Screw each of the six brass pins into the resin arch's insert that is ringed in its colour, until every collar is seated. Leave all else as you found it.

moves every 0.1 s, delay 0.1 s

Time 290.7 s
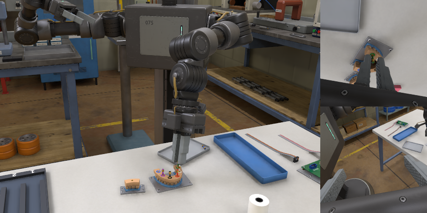C522 R435530553589542482484490402110e354546610 L512604429489594468579488439012e556532500

L500500500507442520500
L500500500507441520500
L500500500507441520500
L500500500506441520500
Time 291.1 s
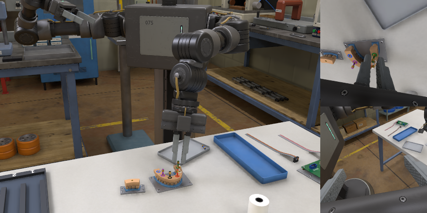C522 R435530553589542482485490402110e354546610 L512604429489594468599513503012e556535500

L500500500506441520500
L501500500507442520500
L500500500507442521500
L500500501507441521500
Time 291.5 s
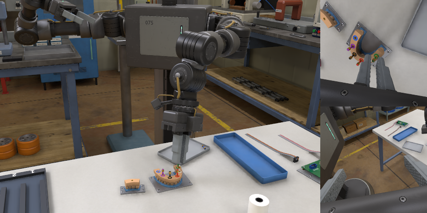C522 R435530553589542482485490402110e354546610 L512604429489594467561532572012e556538499

L500500500507441520500
L501500500507442520500
L500500500507442520500
L500500501507441521500
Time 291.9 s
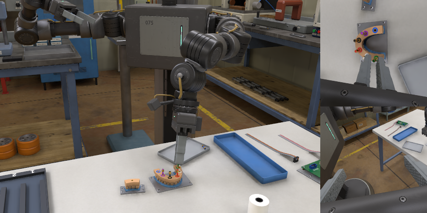C522 R435530553589542482484490402110e354546610 L512604429489594468473529592012e555542499

L499500500507442520500
L500500500507442520500
L500500500507441520500
L500500501507441521500
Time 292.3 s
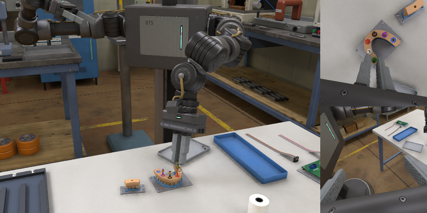C522 R435530553589542482484490402110e354546610 L512604429489594468411505546012e555544500

L500500500507441521500
L501500500507442520500
L500500500507442520500
L500500500506445519497
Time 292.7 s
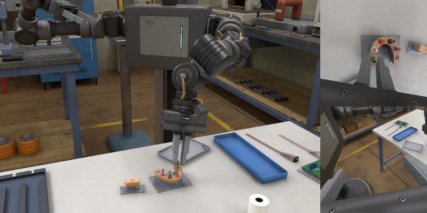C522 R435530553589542482484490402110e354546610 L512604429489594468407478470012e555547500

L500500500504463512500
L500500500502485505500
L500500500500498501497
hold
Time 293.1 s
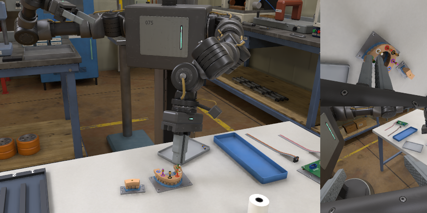C522 R435530553589542482484490402110e354546610 L512604429489594468432469434006e555548500

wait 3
L500500500500500500506
hold
hold
L500500500497522492500e501494499
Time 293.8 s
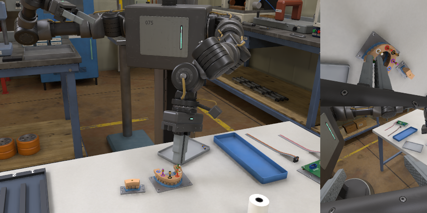C522 R435530553589542482485490402110e354546610 L512604429489594468431469434006e555548500

L500500500495544485500
L501500500493557480500
L501500500493558480500
L500500500493558480500
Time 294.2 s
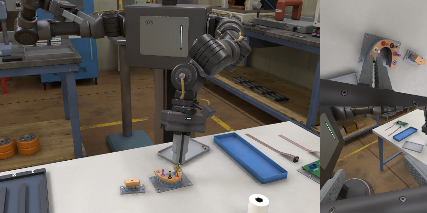C522 R435530553589542482484490402110e354546610 L512604429489594467403483483005e556545499

L500500500494558480500
L501500500494558480506
L501500500493558479500
L501500500492558479500
